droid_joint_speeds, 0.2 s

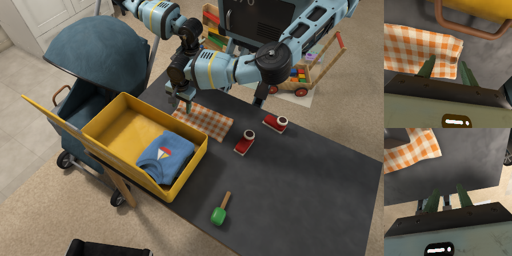R joints 79 46 -99 135 52 -85 93, 269 -165 87, 0 0 -100, 1 -100 0, 42. L joints 85 -11 -102 65 -110 74 82, 407 -125 34, 1 0 -100, 0 -100 0, 58. Torso joints 459. Base. Camera 927 246 806, -48 -30 -82, -53 85 0

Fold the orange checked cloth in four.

[0.00, 0.00, 0.00, 0.00, 0.00, 0.00, 0.00, 0.62, 0.08, 0.05, 0.05, 0.15, 0.03, 0.08, 0.06, 0.47, 0.000, 0.000, 0.000, 0.00]
